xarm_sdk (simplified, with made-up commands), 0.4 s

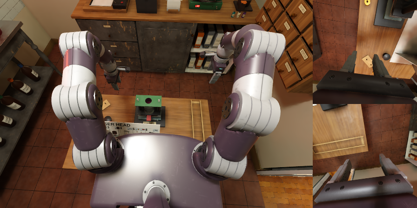R 523 -283 312, 0 0 -100, 100 0 0, 83. L 492 273 220, 0 0 -100, -100 5 0, 48. Base. Head 3 63. Camera 7 3 934, 45 2 -89, 5 -100 0
right.set_servo_cartesian([522.8, -282.8, 312.4, 180.0, -0.1, 90.2])
right.set_gripper_position(754)
left.set_servo_cartesian([491.6, 272.8, 220.0, 179.8, 0.2, -92.7])
left.set_gripper_position(433)
base.move(0.0, 0.0, 0.0)
head.move(2.9, 63.0)

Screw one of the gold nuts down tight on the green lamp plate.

right.set_servo_cartesian([522.9, -282.9, 312.3, 180.1, -0.1, 90.2])
left.set_servo_cartesian([497.7, 194.7, 163.9, 180.0, -0.1, -92.8])
head.move(2.9, 62.9)
